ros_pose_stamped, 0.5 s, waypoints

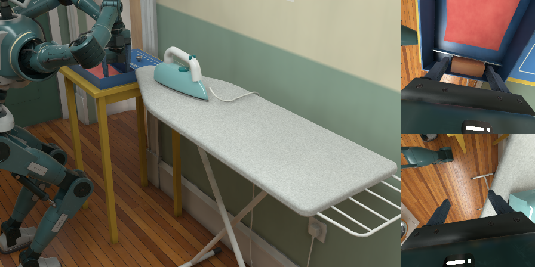R 316 -302 170, 0 0 -100, 100 0 0, 88. L 405 -110 38, -1 10 -100, 100 1 -1, 86. Base. Camera -471 -1943 809, 52 72 -46, 81 -58 0
right_pose: {position: {x: 0.3156, y: -0.3022, z: 0.1702}, orientation: {x: -0.706, y: -0.709, z: -0.001, w: 0.001}}
right_gripper: {position: 0.0884}
left_pose: {position: {x: 0.4051, y: -0.1100, z: 0.0377}, orientation: {x: -0.702, y: -0.711, z: -0.032, w: 0.037}}
left_gripper: {position: 0.0856}
base: {forward: 0.0000, left: 0.0000, turn_left: 0.000}

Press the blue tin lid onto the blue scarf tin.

right_pose: {position: {x: 0.3154, y: -0.3022, z: 0.1704}, orientation: {x: -0.706, y: -0.709, z: -0.001, w: 0.001}}
left_pose: {position: {x: 0.4053, y: -0.1079, z: 0.0681}, orientation: {x: -0.702, y: -0.710, z: -0.031, w: 0.037}}
left_gripper: {position: 0.0858}
base: {forward: 0.0000, left: 0.0001, turn_left: 0.000}
